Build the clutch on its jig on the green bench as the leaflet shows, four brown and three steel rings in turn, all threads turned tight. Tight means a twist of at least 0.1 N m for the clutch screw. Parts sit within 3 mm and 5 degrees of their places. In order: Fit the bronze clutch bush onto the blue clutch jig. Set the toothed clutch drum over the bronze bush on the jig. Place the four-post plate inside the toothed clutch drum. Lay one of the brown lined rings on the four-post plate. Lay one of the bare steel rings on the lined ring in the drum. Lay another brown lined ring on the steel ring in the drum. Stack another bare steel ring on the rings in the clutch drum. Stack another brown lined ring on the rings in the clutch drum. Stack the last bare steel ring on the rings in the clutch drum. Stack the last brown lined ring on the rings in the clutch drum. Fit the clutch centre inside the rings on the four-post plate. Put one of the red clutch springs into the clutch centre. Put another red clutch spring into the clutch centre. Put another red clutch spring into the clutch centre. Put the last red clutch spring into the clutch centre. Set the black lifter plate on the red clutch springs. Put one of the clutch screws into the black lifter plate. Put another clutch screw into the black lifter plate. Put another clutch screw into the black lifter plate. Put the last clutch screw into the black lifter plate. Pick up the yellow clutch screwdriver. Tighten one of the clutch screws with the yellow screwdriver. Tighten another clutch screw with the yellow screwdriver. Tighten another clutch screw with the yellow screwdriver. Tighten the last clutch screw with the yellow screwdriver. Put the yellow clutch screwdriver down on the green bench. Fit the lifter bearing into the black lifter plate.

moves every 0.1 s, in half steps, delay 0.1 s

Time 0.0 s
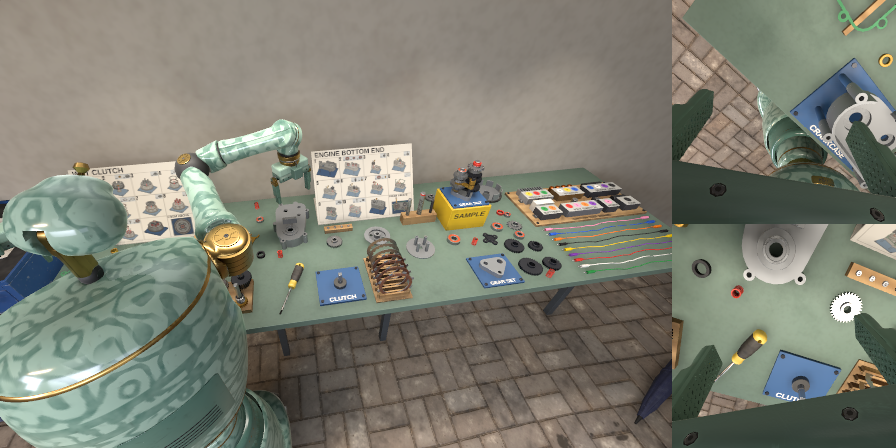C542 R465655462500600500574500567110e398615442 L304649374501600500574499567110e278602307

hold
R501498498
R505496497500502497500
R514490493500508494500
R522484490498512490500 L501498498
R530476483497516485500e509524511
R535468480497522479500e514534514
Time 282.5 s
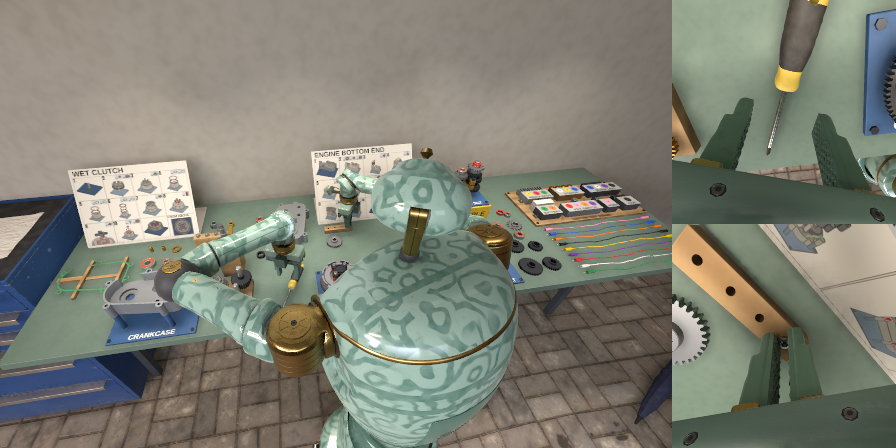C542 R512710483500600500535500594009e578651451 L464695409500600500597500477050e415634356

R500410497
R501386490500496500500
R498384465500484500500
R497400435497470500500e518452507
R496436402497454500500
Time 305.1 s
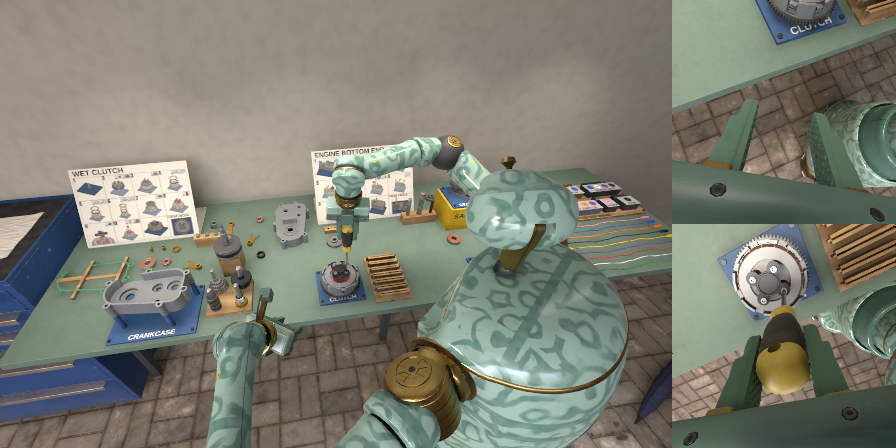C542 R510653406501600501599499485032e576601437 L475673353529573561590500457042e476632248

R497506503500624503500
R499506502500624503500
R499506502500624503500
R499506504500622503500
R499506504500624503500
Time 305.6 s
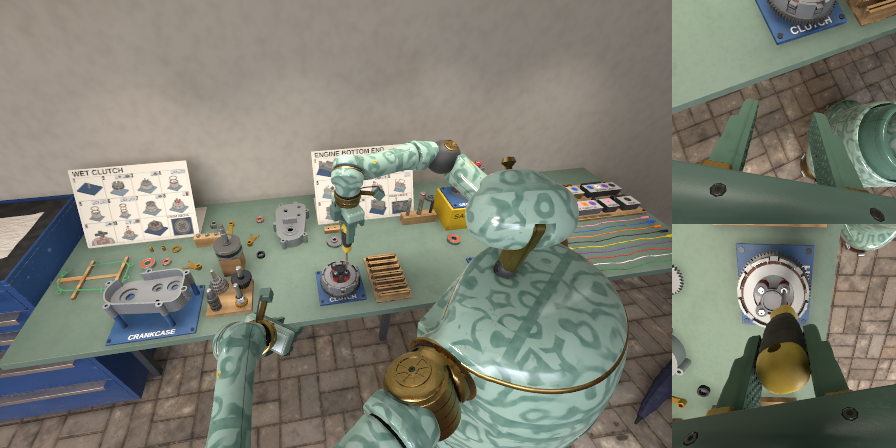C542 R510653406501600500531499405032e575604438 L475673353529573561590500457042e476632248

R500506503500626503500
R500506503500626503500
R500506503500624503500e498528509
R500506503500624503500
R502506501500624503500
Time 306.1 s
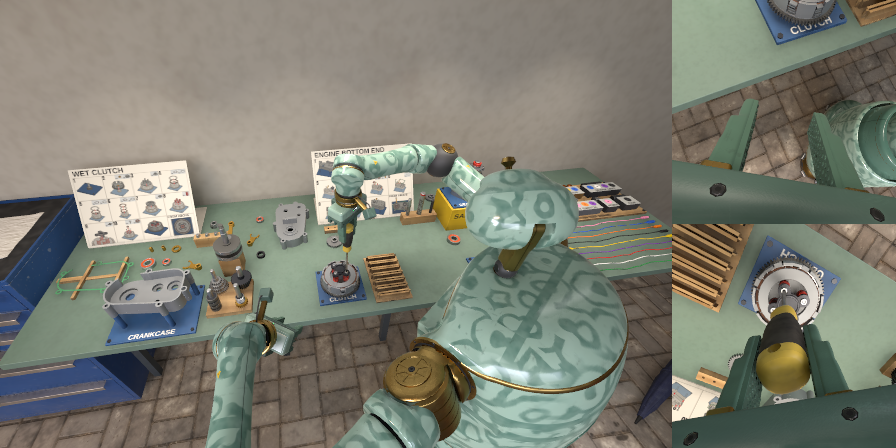C542 R510653407501600499429500430032e575608440 L475673353529573561590500457042e476632248

R502506501500624503500
R502506501500624503500
R502508501500626500500
R502508501502626501500e490534502
R500508500502624501500
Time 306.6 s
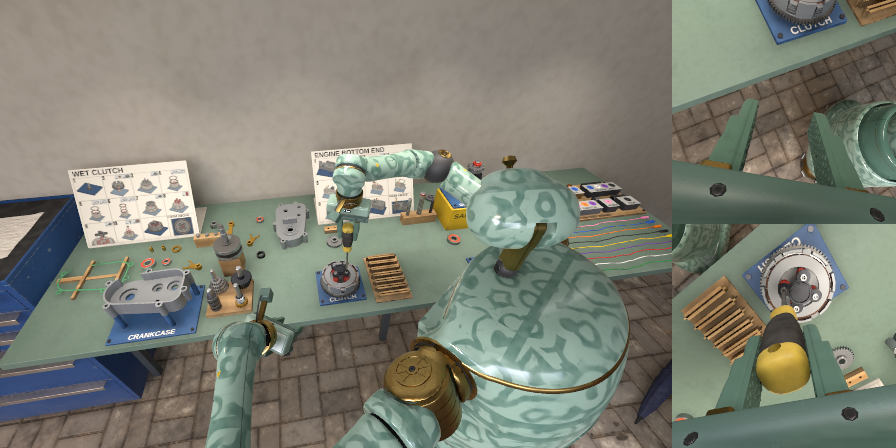C542 R511653407500600499405500532032e574613441 L475673353529573561590500457042e476631248

R500508500500622503500
R500508500500624503500
R500506500502618501500
R500498500500576500500
R499488502500522500500
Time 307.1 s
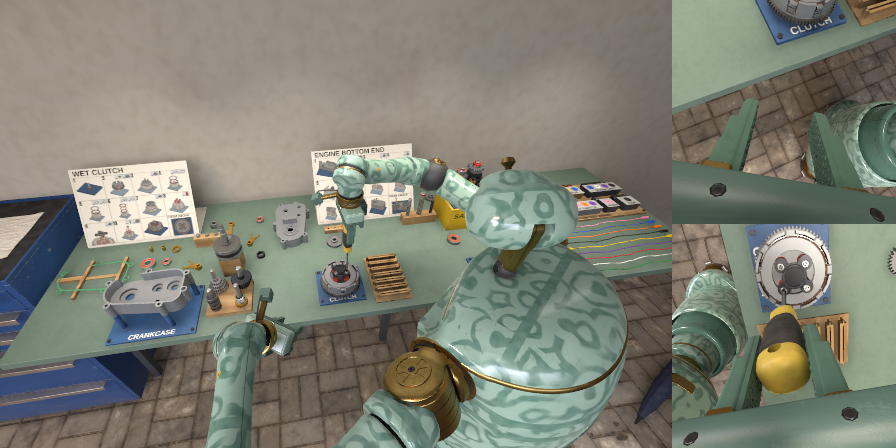C542 R511653406500600500484500599032e572620440 L475673353529573561590500457042e476632248

R502486501500456500500
R502488501501406498500
R502492501500380500500
R500494503500378500500
R500494503500376500500
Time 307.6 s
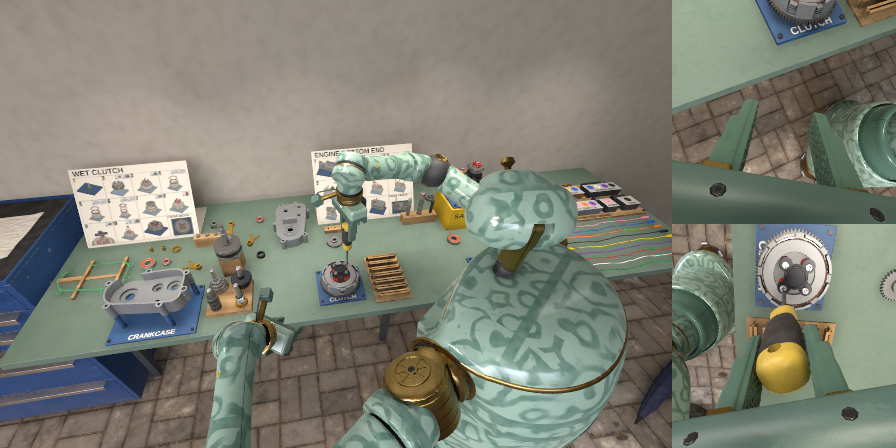C542 R511651407500600500444500583032e573615440 L475673353529573561590500457042e476632248

R500494500501376498500e505476497
R500494500501376498500
R497494500501376498500
R497494500500376500500
R498494499500376500500
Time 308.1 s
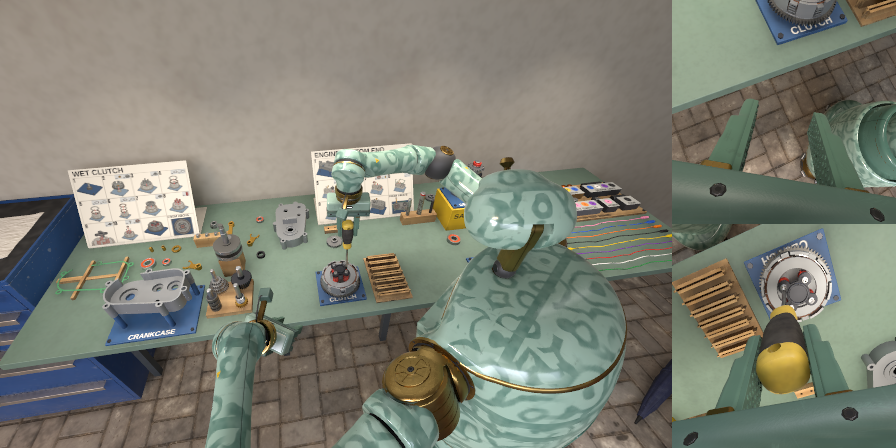C542 R510650407500600500401500486032e574609440 L474673353529573561590500457042e476632248

R501494498500376500500
R500494500500374500500e501486496
R500494497501374498500
R500494497501374498500
R500494497500374500500
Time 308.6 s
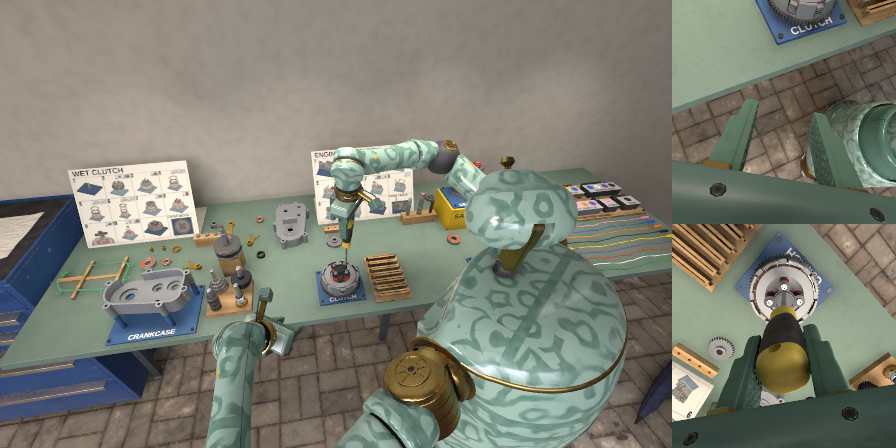C542 R510649407500600500469500405032e575604438 L474673353529573561590500457042e476632248

R501494498500374500500
R501496498501376498500
R503496497501376498500
R501494496501376498500
R503494497500374500500
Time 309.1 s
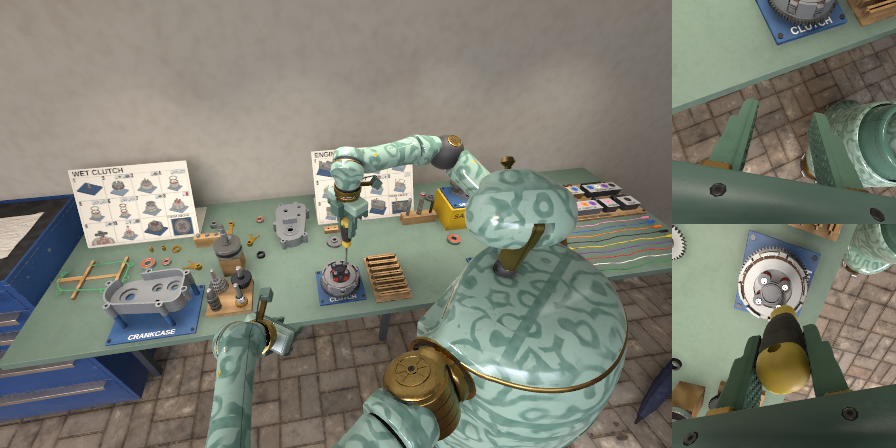C542 R510648406501600500573500431032e576599436 L474673353529573561590500457042e476632248

R503494500500374500500e503494500
R504494501501382498500
R503496500501426498500
R501498498500472500500
R500500500500494500500
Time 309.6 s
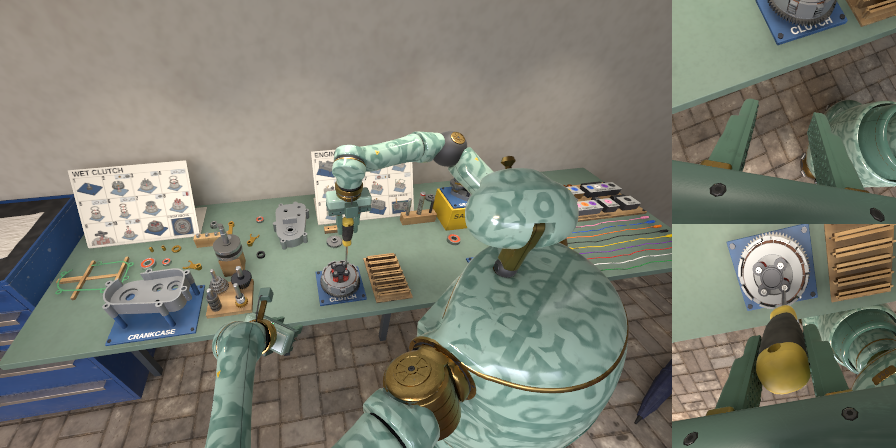C542 R510647406500600501597500523032e577597436 L474673353529573561590500457042e476632248

hold
R501498498
hold
R501498498
hold
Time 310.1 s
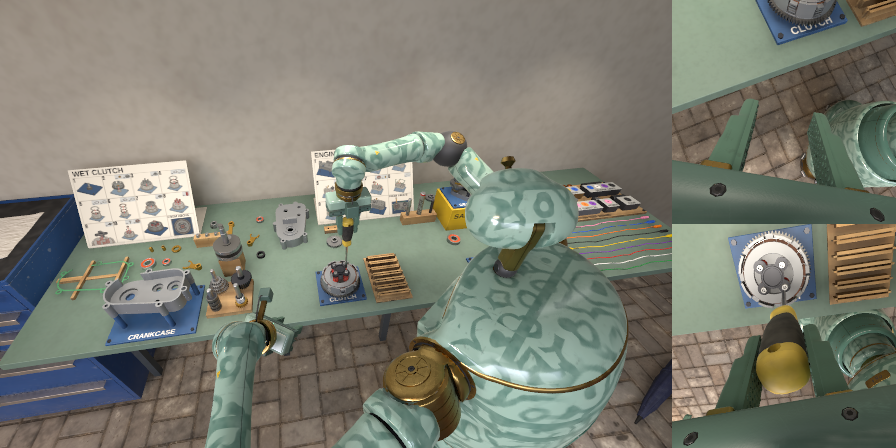C542 R510647406500600500597500526032e577597436 L474673353529573561590500457042e476632248

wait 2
R501516498500510500500
R501530498500516500500
R502534501500512500500
R502526501500514500500
R500514500500550500500
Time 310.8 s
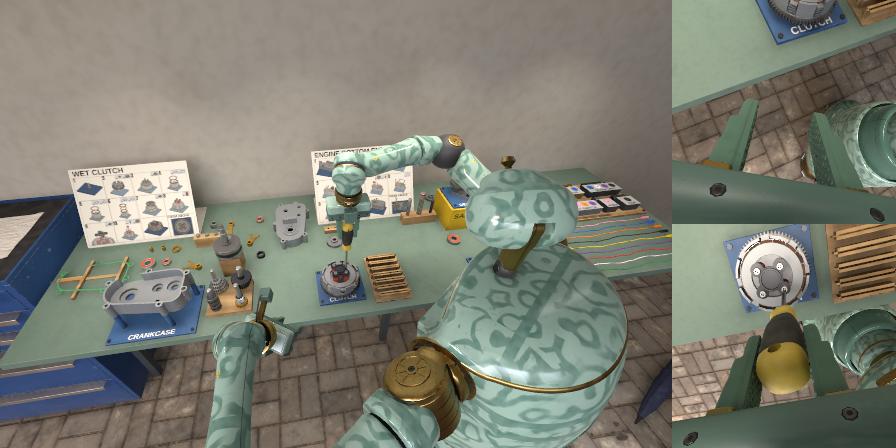C542 R510652406500600501598500518032e577599437 L474673353529573561590500457042e476632248

R500504500500594503500
R499504502500618503500
R499504502499624502500
R497506503499624502500e496522507
R499506502500624503500
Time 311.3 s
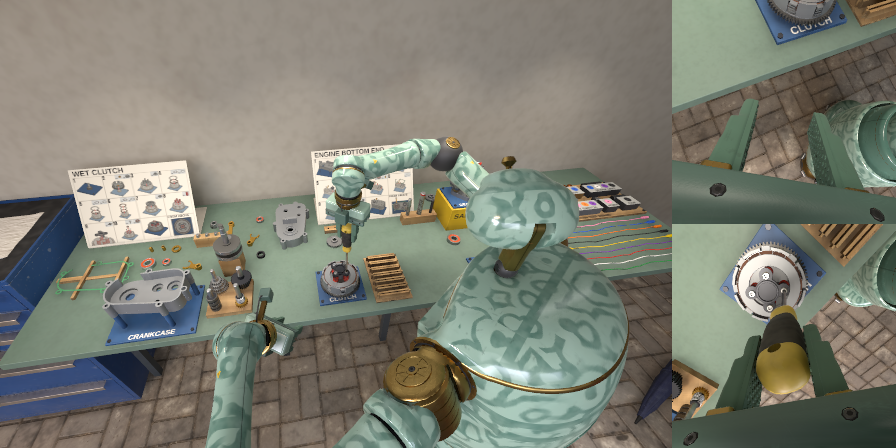C542 R510653406501600500583499444032e576602438 L475673353529573561590500457042e476632248

R499506502500624503500
R500506503500624503500
R500506503500626503500
R499506504500624503500
R500506503500624503500e496528507
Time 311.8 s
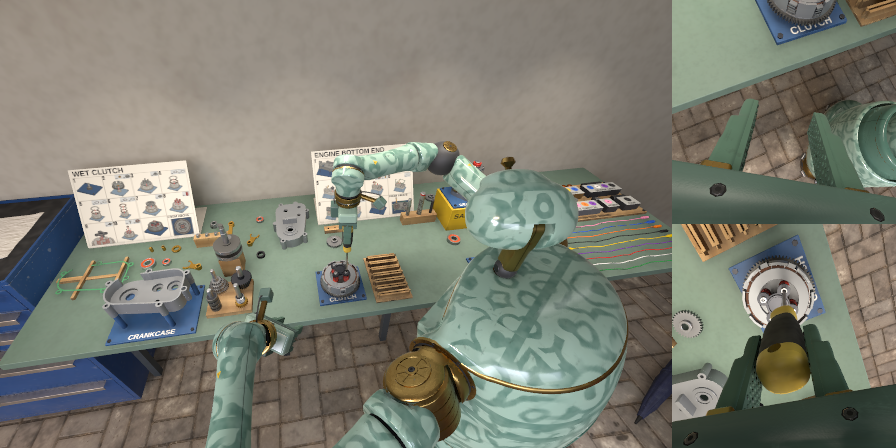C542 R510653407501600500488500401032e575606439 L475673353529573561590500457042e476632248

R500506503500624503500
R500506503500626503500
R502506504500626503500
R502506501500624503500
R502508501502624501500
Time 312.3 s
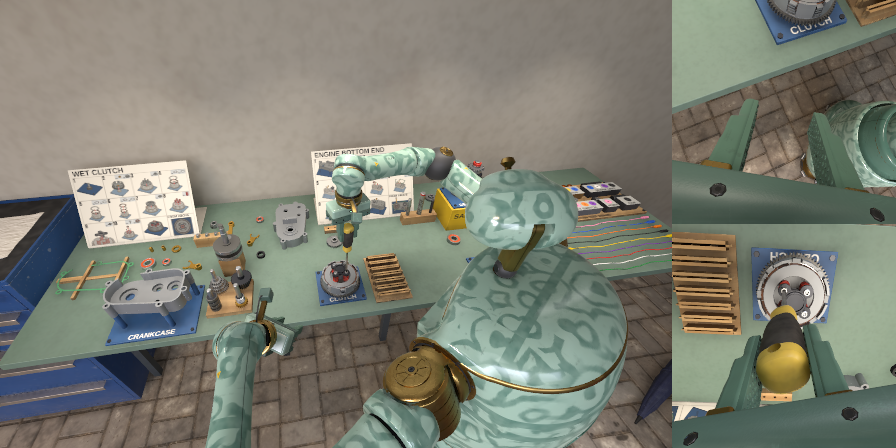C542 R511653407500600499406500467032e575611440 L475673353529573561590500457042e476632248

R502508501500624500500
R502508501500624503500e490534502
R502508501500624503500
R500508500502626501500
R500508500500624500500
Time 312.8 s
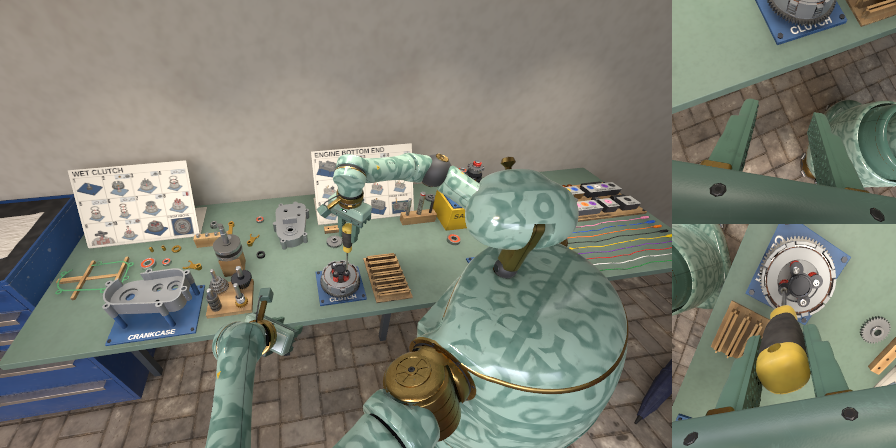C542 R511653407499600500428500569032e573617441 L475673353529573561590500457042e476632248

R500506500502614501500
R500498500502576501500
R500488500502524501500
R502486501500456500500
R502488501501404498500
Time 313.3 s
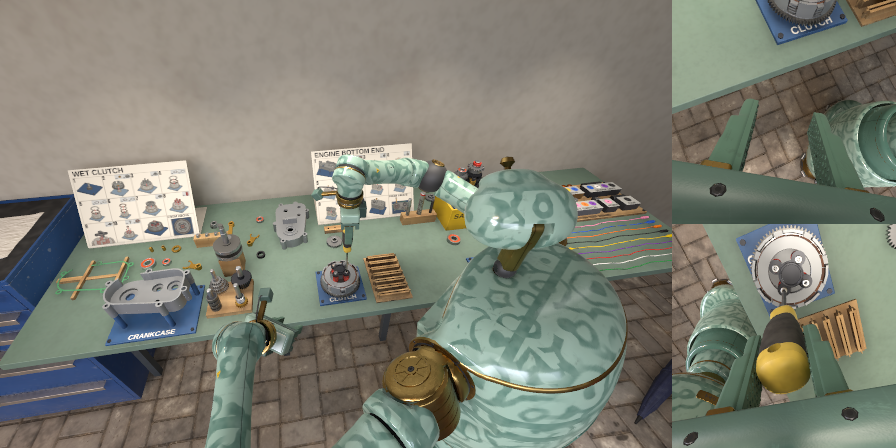C542 R511653407499600500495500600032e572621440 L474673353529573561590500457042e476632248

R502492501501380498500
R502494501501376498500
R499494502498376499500e506482500
R499494502498376499500
R499494502501376498500
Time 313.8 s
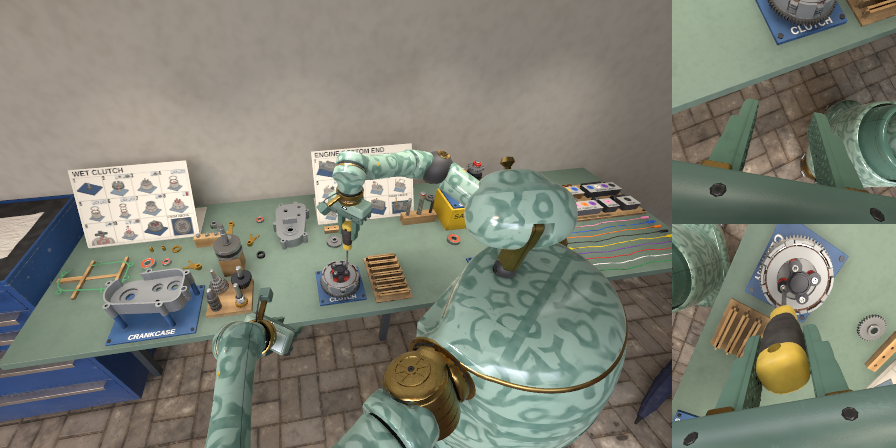C542 R511651407500600500414500551032e574614441 L474673353529573561590500457042e476632248

R500494500503374500500
R498494499500374500500
R500494500500376500500
R500494500500376500500
R498494499501374498500
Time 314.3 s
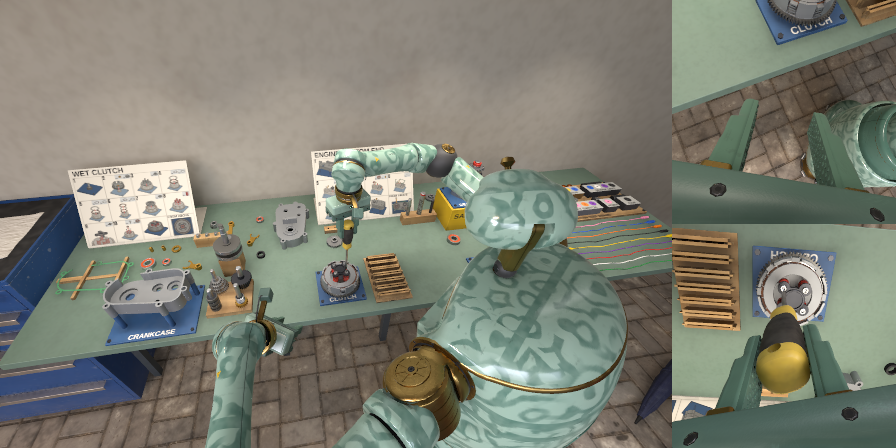C542 R510650407500600499417500444032e575607439 L474673353529573561590500457042e476632248

R498494499501374498500
R500494497501376498500e502486494
R500494497500376500500
R501494498500376500500
R501494498501374498500
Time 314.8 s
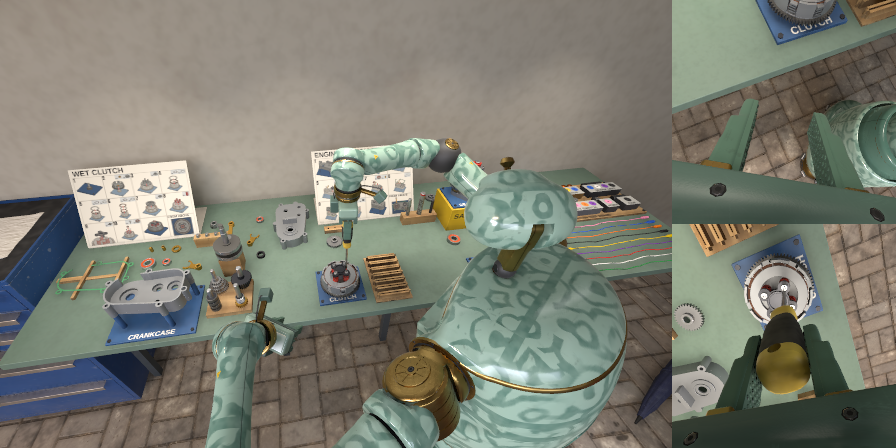C542 R510649407501600500514500401032e576602438 L474673353529573561590500457042e476632248

R503494497501374498500
R503494497501374498500
R503496497501374498500
R503496500501374498500
R504494498500382500500
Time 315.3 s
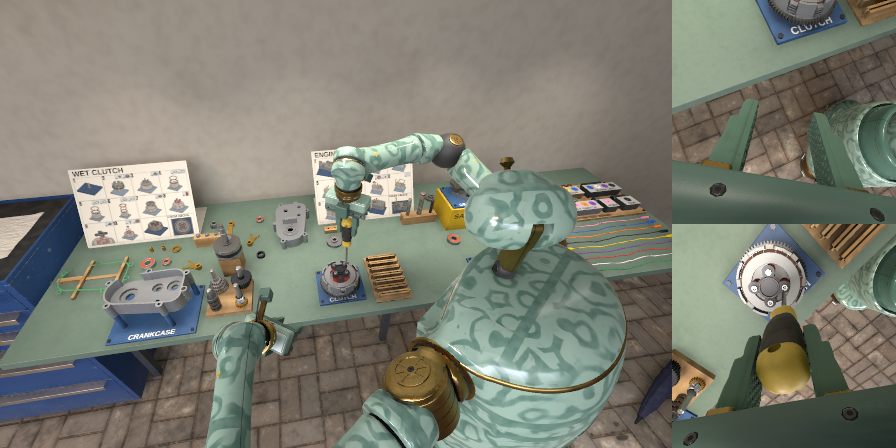C542 R510648406500600501595500470032e577598436 L474673353529573561590500457042e476632248

R503496500500424500500
R501498498500470500500
hold
R500498500
R500500500
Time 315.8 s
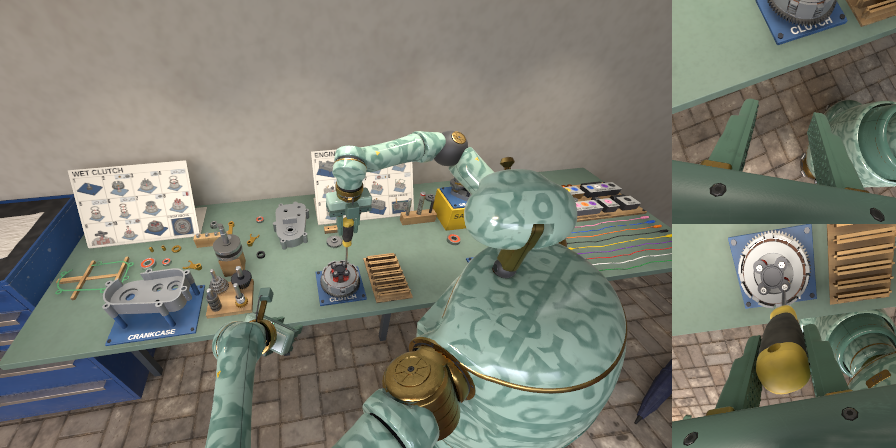C542 R510648406500600501597500525032e578596436 L474673353529573561590500457042e476632248

R502516501500506500500e498516509
R502532501500510500500
R503534500500508500500
R501526498500512500500
R500514500500550500500
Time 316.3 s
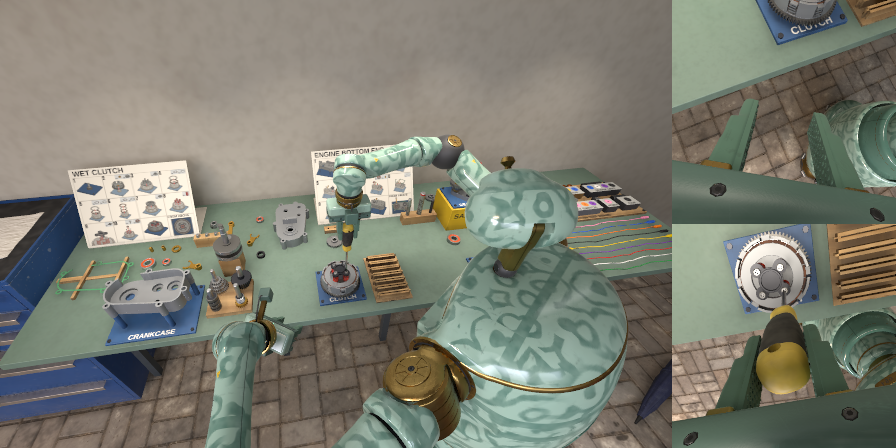C542 R511653406500600500598500520032e577600437 L474673353529573561590500457042e476632248

R499506502500594500500
R497506503500620503500
R497506503500624503500
R499506502500624503500
R499506502500624503500e495520506
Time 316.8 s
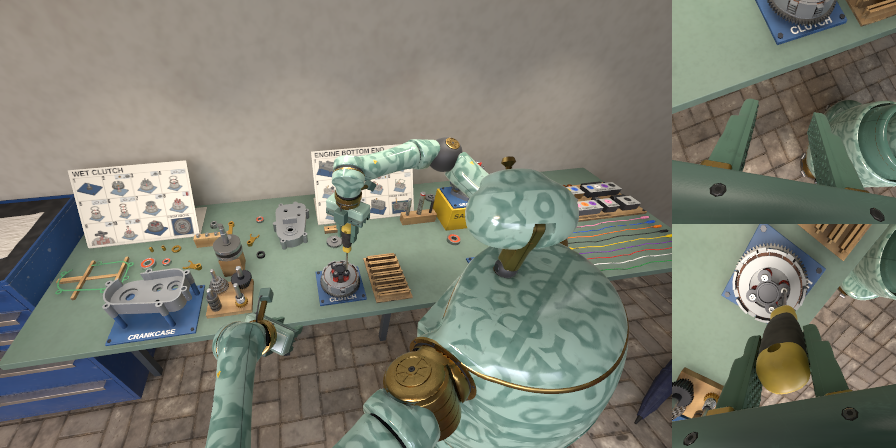C542 R510654406501600500578500437032e576602438 L475673353529573561590500457042e476632248

R500506503500626503500
R499506504499626502500
R499506504499626502500
R500506503500626503500
R502506501502624501500e496528507
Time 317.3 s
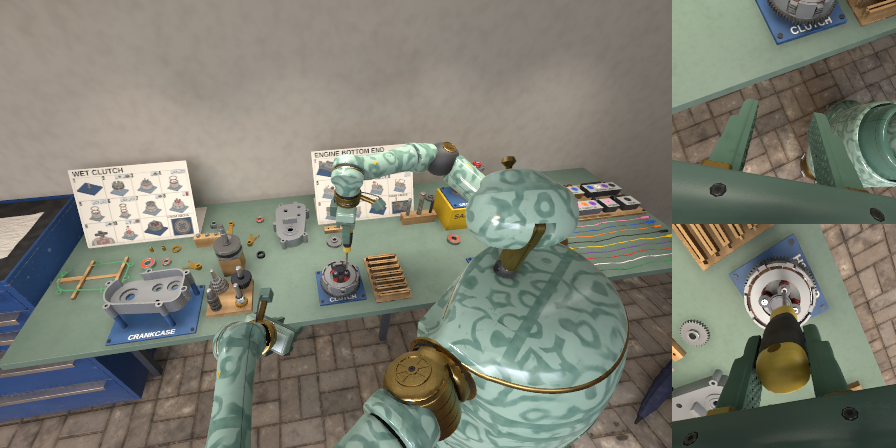C542 R510654407501600499478500402032e575606439 L475673353529573561590500457042e476632248

R502508501502624501500
R500508503500624503500
R500508503500626503500
R503508503500626503500
R502508501502624501500
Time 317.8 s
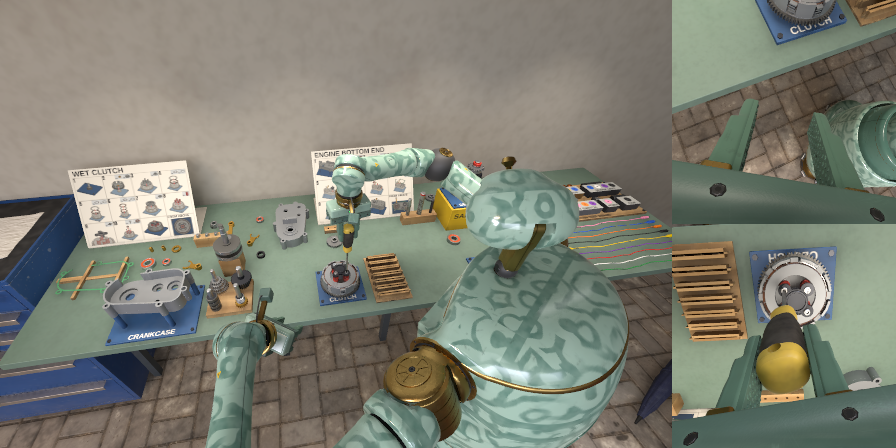C542 R511653407500600499403500476032e574611440 L475673353529573561590500457042e476632248

R502508501500626500500
R500508500502626501500
R502508501500626503500e490536502
R500508500500624503500
R500508500499626502500
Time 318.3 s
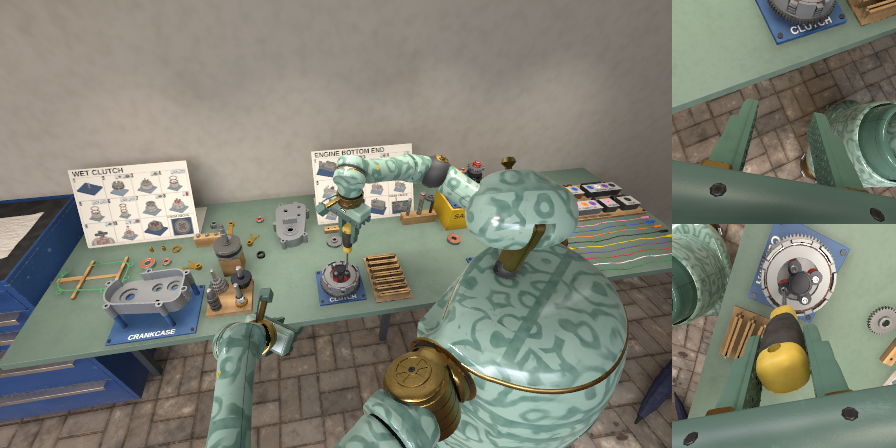C542 R511653407499600499435500576032e573617441 L475673352529573561590500457042e476632248

R500506500502618501500
R501498498502576501500
R500490500500522500500
R502488501500456500500
R502488501501406498500
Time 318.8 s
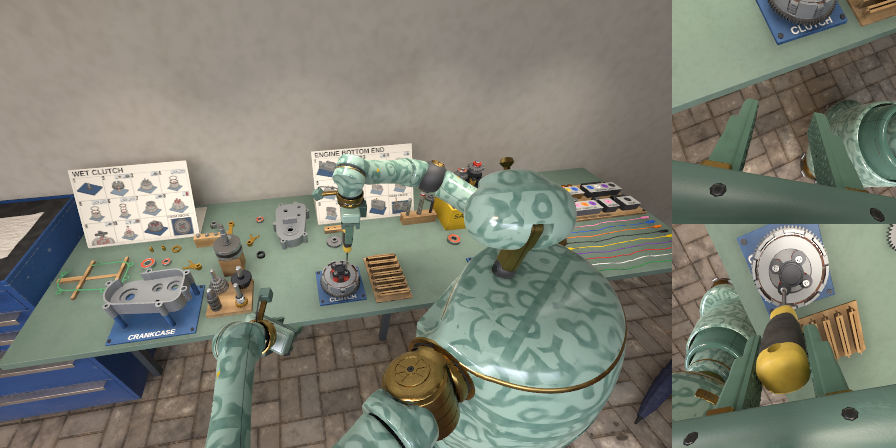C542 R511652407499600500491500600032e572621441 L474673353529573561590500457042e476632248

R502492501501382498500
R499494502501378498500
R499494502500376500500e504478498
R499494502500374500500
R500494500501374498500
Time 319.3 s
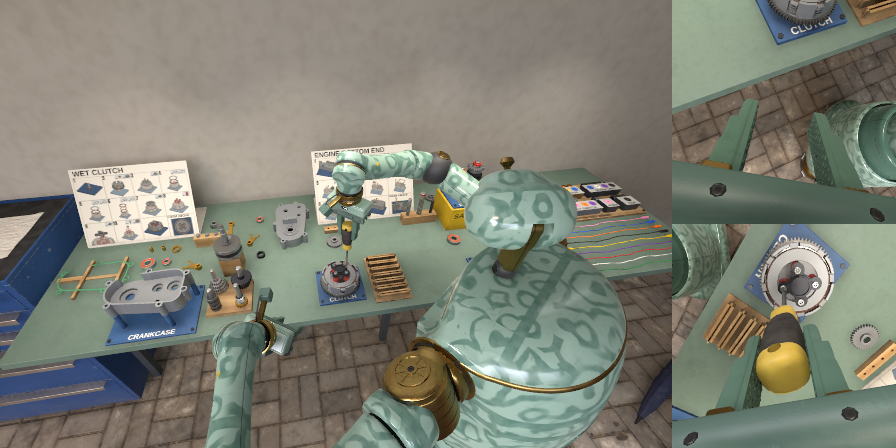C542 R511651407500600499409500540032e574614441 L474673353529573561590500457042e476632248

R500494500501376498500
R500494500501374498500
R500494500500374500500
R500494500500376500500
R498494499500376500500e502482494
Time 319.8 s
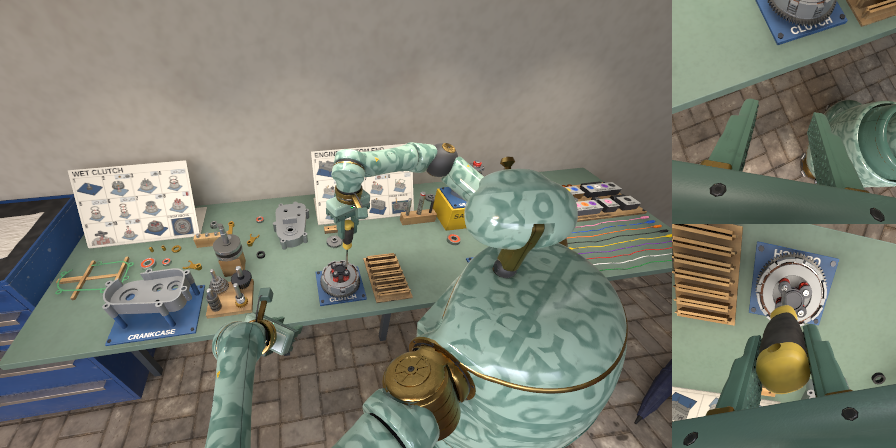C542 R510650407500600500424500435032e575607439 L474673353529573561590500457042e476632248

R498494499501376498500
R500494497501376498500
R500494497501374498500
R501494496500374500500
R503494497500376500500e503488497
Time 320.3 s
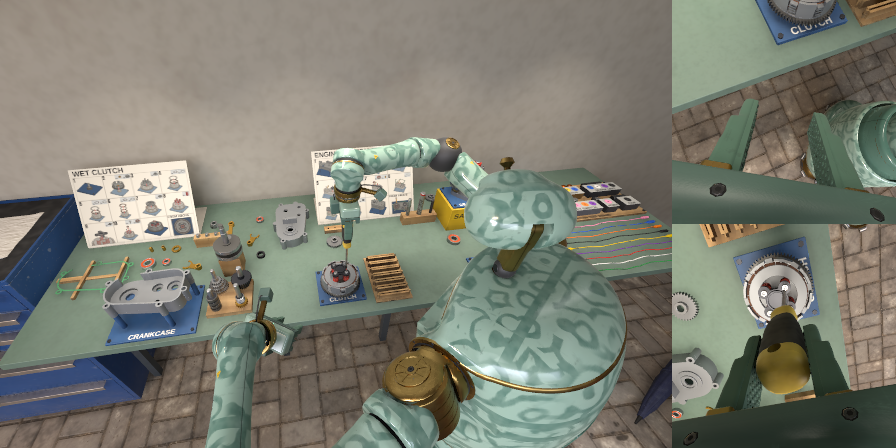C542 R510649407501600500525500403032e576602437 L474673353529573561590500457042e476632248

R501494498501376498500
R501494498501374498500
R503496497501374498500
R504496498501376498500
R503494500501384498500
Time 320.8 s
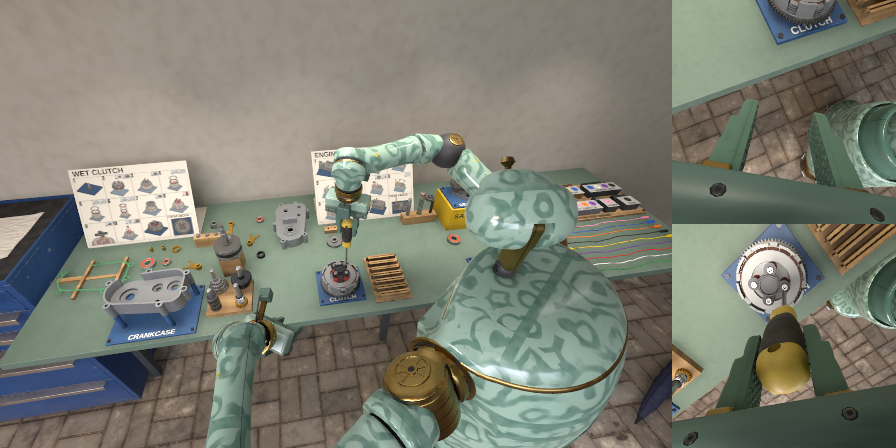C542 R510648406500600501598500480032e577598436 L474673353529573561590500457042e476632248

R503496500500424500500
R500498500500470500500
hold
hold
R501514498500508500500
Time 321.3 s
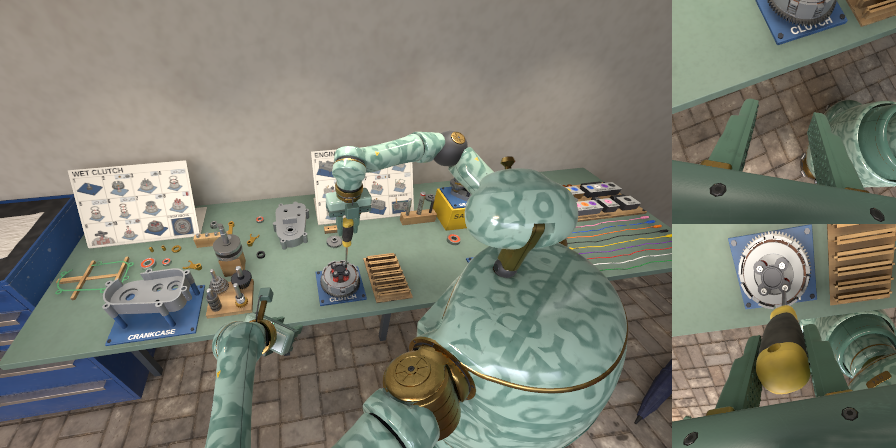C542 R510648406500600501597500525032e577596436 L474673353529573561590500457042e476632248

R503530500500514500500e495526512
R502534501
R502526501500512500500
R500512500500550500500
R500506500500594503500
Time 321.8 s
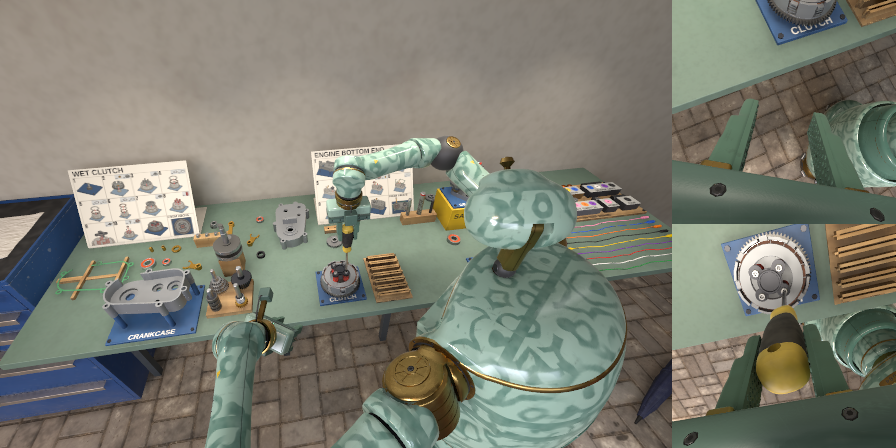C542 R511654406500600500599500513032e577601438 L474673353529573561590500457042e476632248

R499504502500618503500
R497504503499626502500
R497506503499626502500
R499506502500626503500
R500506503500624503500
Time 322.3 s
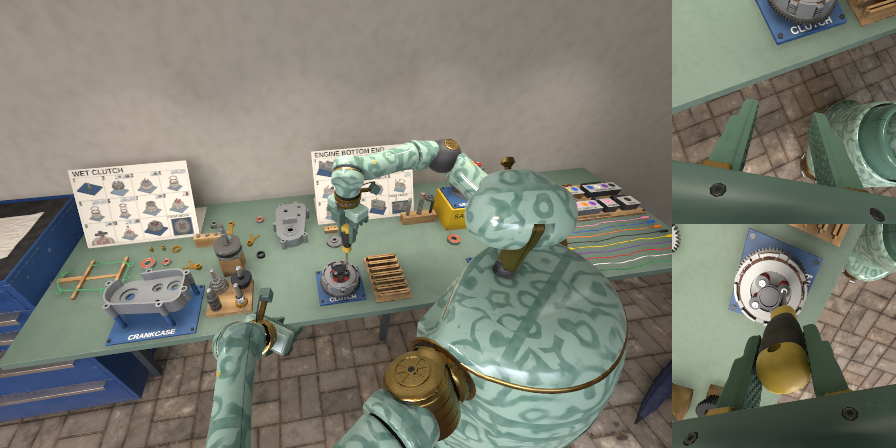C542 R510654406501600500561499421032e576603438 L475673353529573561590500457042e476632248

R499506504500624503500e495526509
R499506504500624503500
R500506503500624503500
R500506503500626503500
R500506503500624503500
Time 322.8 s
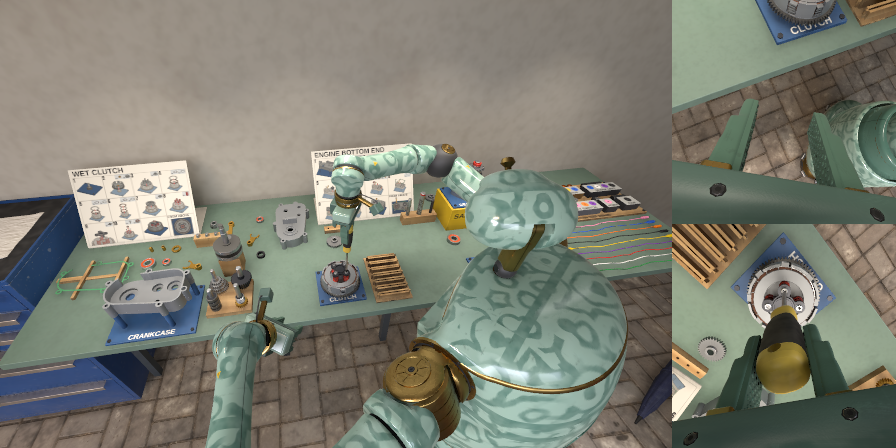C542 R510654407501600499457500410032e575608439 L475673353529573561590500457042e476632248

R500506503502624501500
R502506501502626501500
R503508503502626501500e495532506
R503508503500624503500
R502508501500624503500
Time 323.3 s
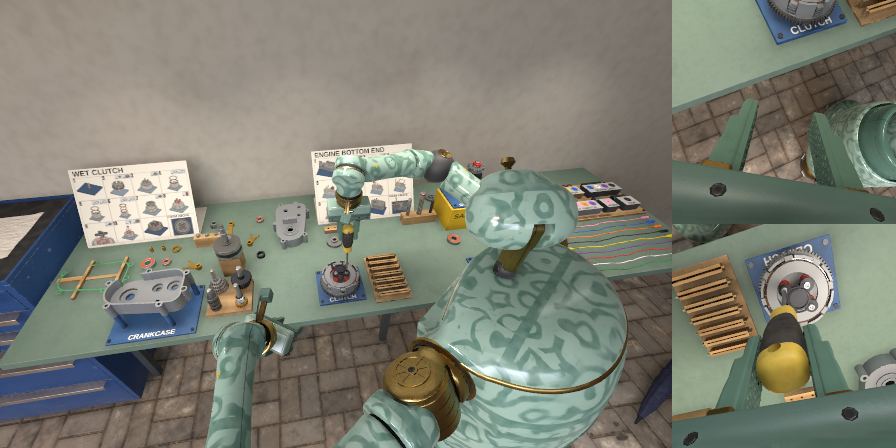C542 R511654407500600499400500498032e574613441 L475673352529573561590500457042e476632248

R502508501500626500500
R500508500500626500500
R501508498502626501500
R501508498502624501500
R500506500502616501500
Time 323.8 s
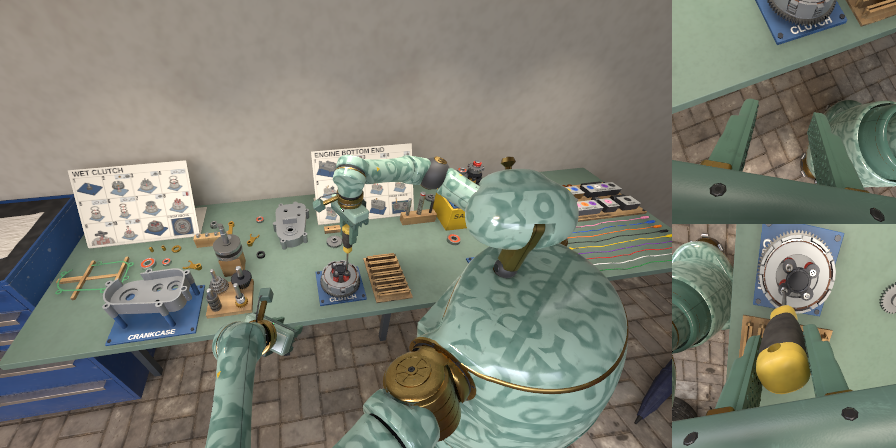C542 R511654406499600500454500589032e573619441 L475673353529573561590500457042e476632248

R500498500500576500500
R500488500500524500500
R502486501500460500500e503486500
R503486500501410498500e507478501
R502492501501388498500e507476501
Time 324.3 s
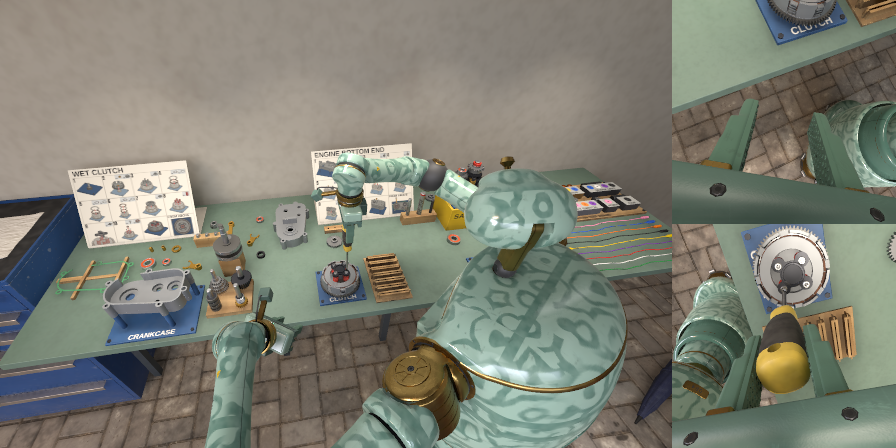C542 R511652407499600500475500597032e572620441 L474673353529573561590500457042e476632248

R500492503501386498500
R500494503500384500500
R499492502500382500500
R500492500500382500500
R500492500501382498500
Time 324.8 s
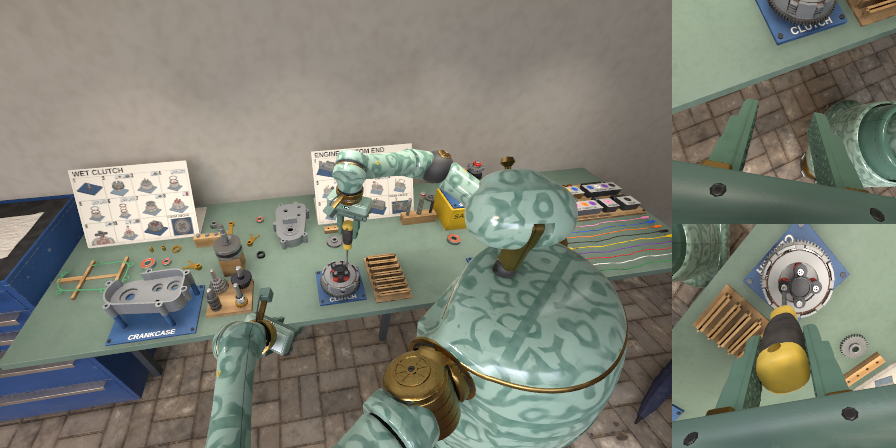C542 R511651407500600499404500527032e574613441 L475673353529573561590500457042e476632248

R500492500501382498500
R497492500500384500500
R498494499500382500500e501486496
R498494499501384498500
R498492499503382500500
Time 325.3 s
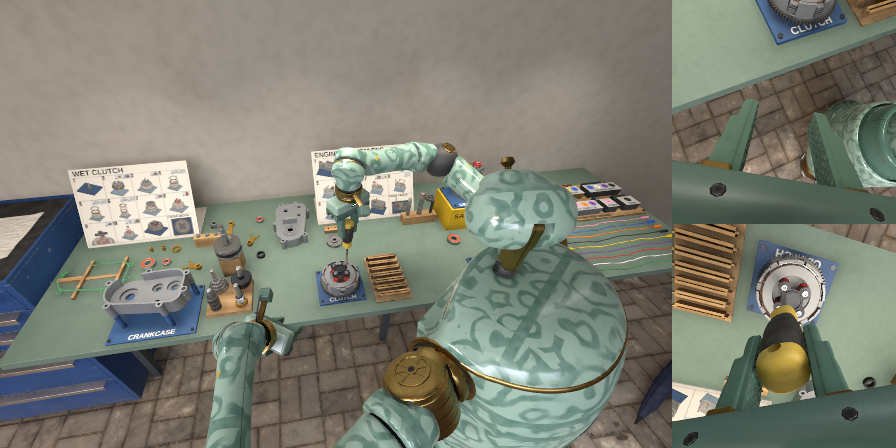C542 R510649407500600499428500430032e575607439 L474673353529573561590500457042e476632248

R500492497500382500500
R501494498500382500500
R501494498501390498500
R501494498501430498500
R501498498500472500500
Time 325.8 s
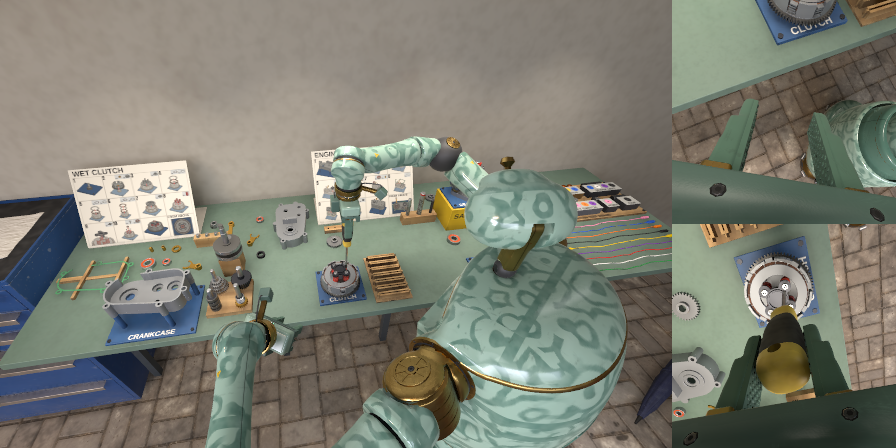C542 R510648407501600501520500402032e576602437 L474673353529573561590500457042e476632248

hold
hold
R500514500500508500500
R501530498500516500500
R501534498
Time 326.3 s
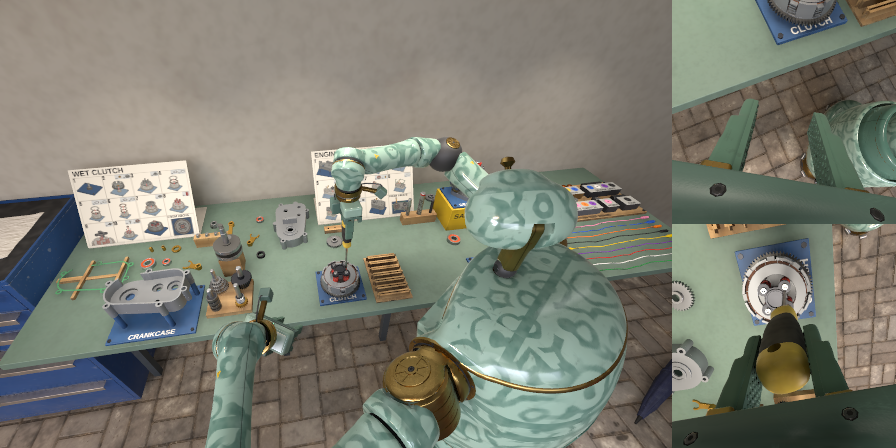C542 R510650407500600500522500402032e576602438 L474673353529573561590500457042e476632248

R500526500500514500500
R502514501500550500500
R502506501500592500500e496522507
R500506503500616500500
R500506503499622502500
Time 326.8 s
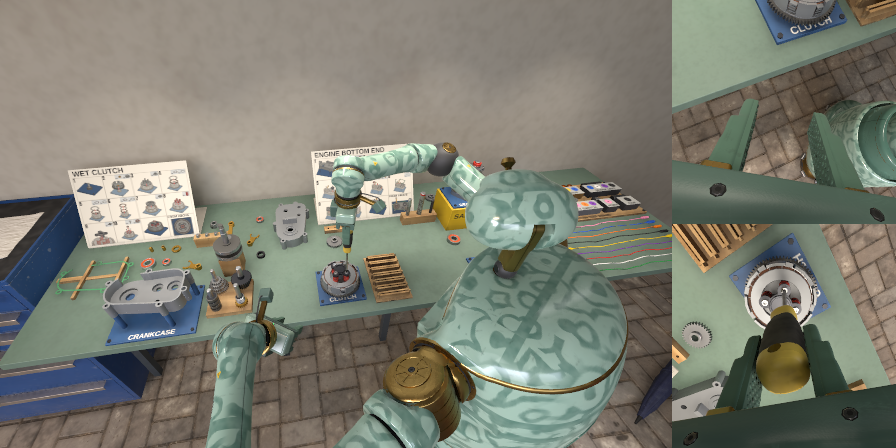C542 R510654407501600500475500403032e575606439 L475673352529573561590500457042e476632248

R502506501500622503500
R503508503502622501500
R502508501500622500500
R502508501500622503500e496532507
R502508501500624503500e496536507
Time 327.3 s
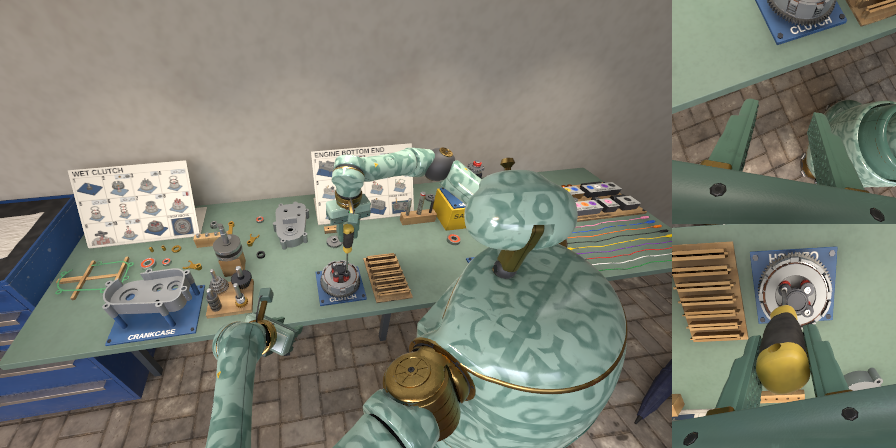C542 R511654407501600499403501476032e574611440 L475673353529573561590500457042e476632248

R502508501500624503500e493536505
R500508500499624502500
R500508500500614500500
R500508500500574500500
R502508501502532501500
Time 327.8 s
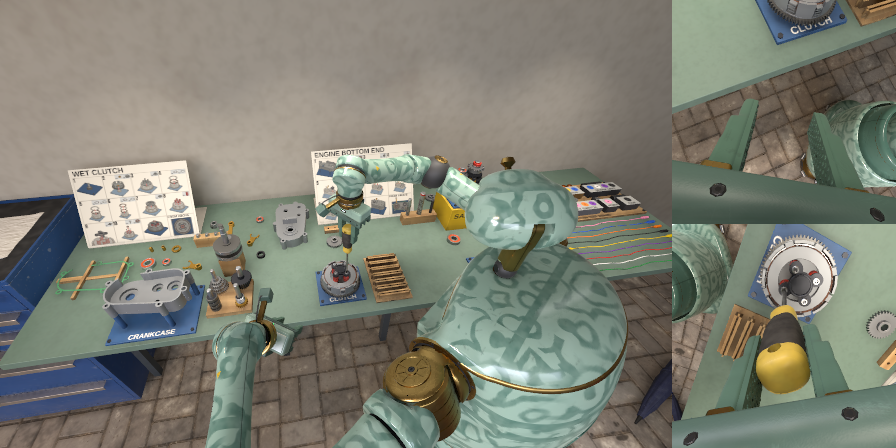C542 R511654407500600499429500571032e573618441 L475673353529573561590500457042e476632248

hold
R500508503
R500508503501500498500
R500508503501492498500
R500506503501486498500
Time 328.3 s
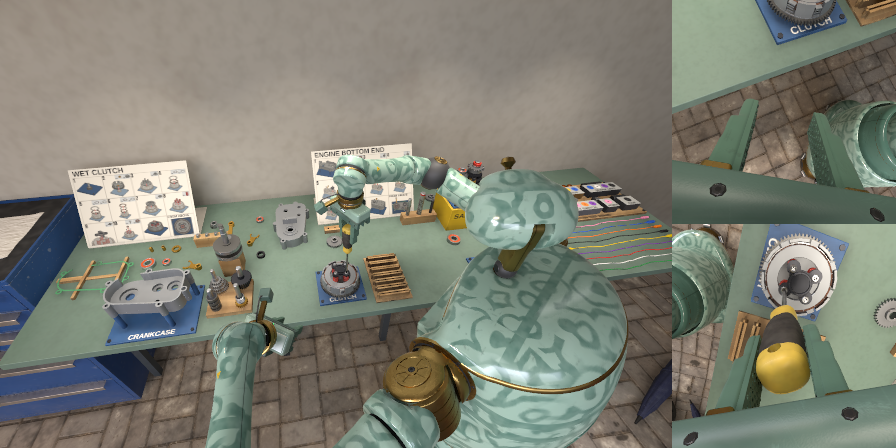C542 R511654406499600499434500575032e573619441 L475673353529573561590500457042e476632248

R500500503503488500500
R500492503503492500500
R500482500500488500500
R499472502500474500500
R497478503500442500500
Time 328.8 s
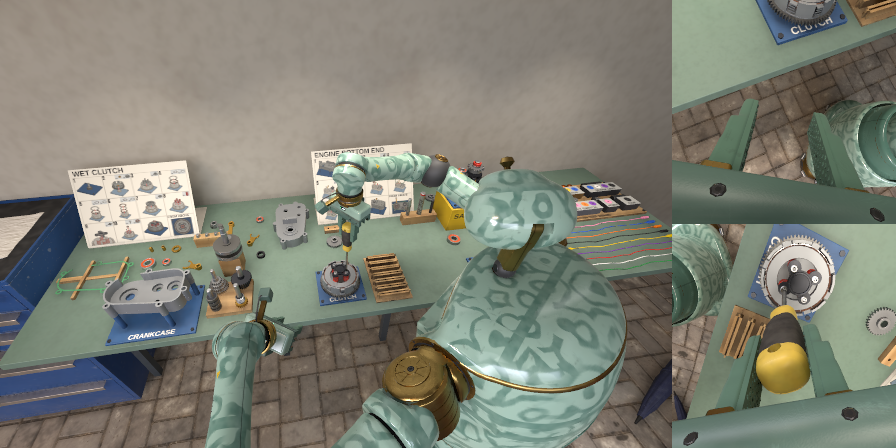C542 R511652407499600499425500566032e573617441 L474673353529573561590500457042e476632248

R493488505501412498500
R491496505501396498500
R491494505502388501500
R492494506500386500500
R491494508500388500500
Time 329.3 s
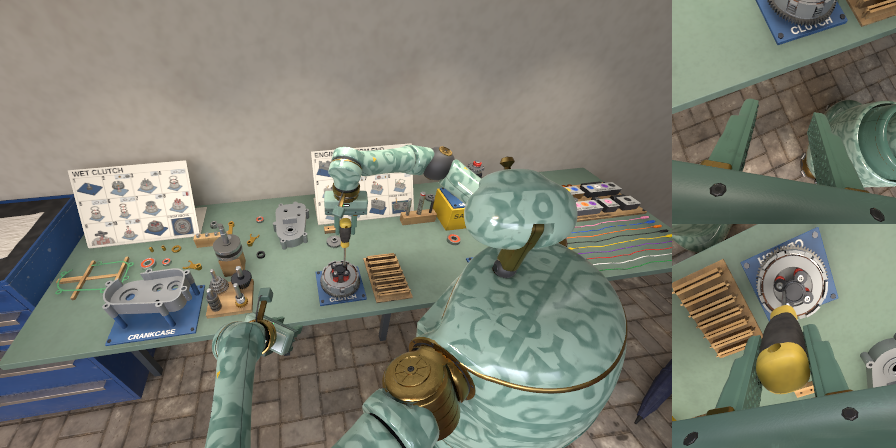C542 R509649408500600499401500488032e573610439 L474673353529573561590500457042e476632248

R489496507500388500500e495486491
R491496508502386501500
R492494506503386500500
R492494506501388498500
R491494505501388498500
